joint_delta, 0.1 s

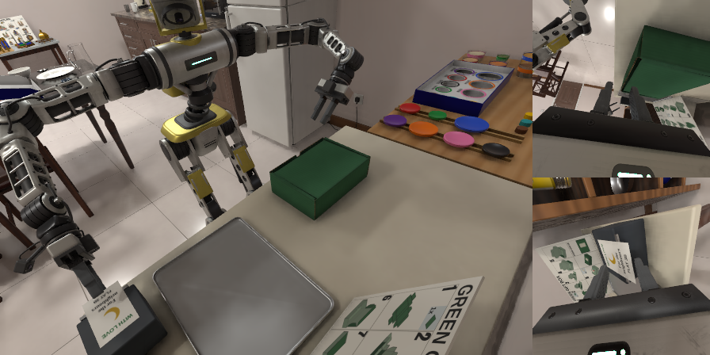R joints 104 92 -127 88 -65 14 -117, 491 -548 92, 81 5 -59, -59 -3 -81, 46. L joints 82 68 -87 99 -52 66 -71, 431 211 148, -2 -71 -71, 100 -2 0, 30. Torso joints 365. Base. Camera 974 -435 604, -62 45 -64, 65 75 -10

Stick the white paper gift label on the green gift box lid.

R500499505500485504513460 L500497500496500501499500 B500500500
